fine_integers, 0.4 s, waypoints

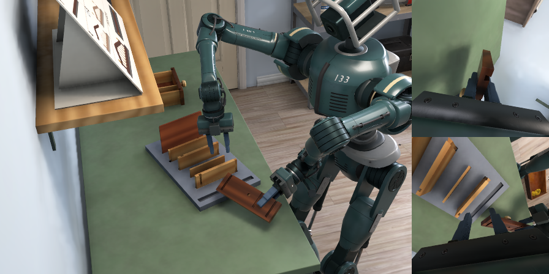R 451 -134 156, -2 13 -99, -79 61 10, 40. L 445 83 66, 89 -1 -45, 44 21 87, 16. Base. Camera 1258 1126 1281, -42 -70 -58, -83 55 -6
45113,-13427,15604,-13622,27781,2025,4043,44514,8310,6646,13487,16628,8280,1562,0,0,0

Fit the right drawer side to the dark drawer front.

45188,-13800,15130,-19498,23977,1426,4043,46771,10132,9321,18447,15706,8440,0,-22,-8,-1
